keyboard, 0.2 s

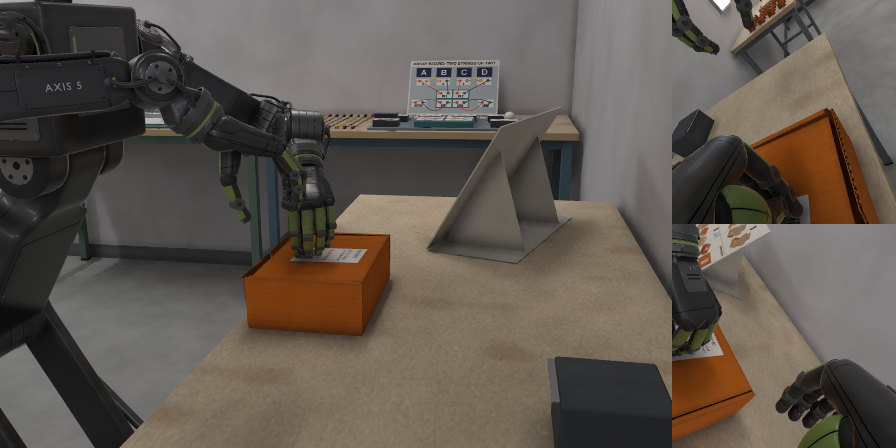R -99 219 939, 16 98 7, 91 -18 38, 46, tips 15 17 125, 21 77 126, 4 78 126, -13 78 122, -28 80 109. L -64 339 1132, 1 100 -9, -8 9 99, 0, tips 15 -59 118, 22 -46 123, 5 -48 124, -13 -51 122, -27 -53 109. Base. Camera 434, -1 25 97, 100 2 0

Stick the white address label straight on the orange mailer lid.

L> d3 r12 w10
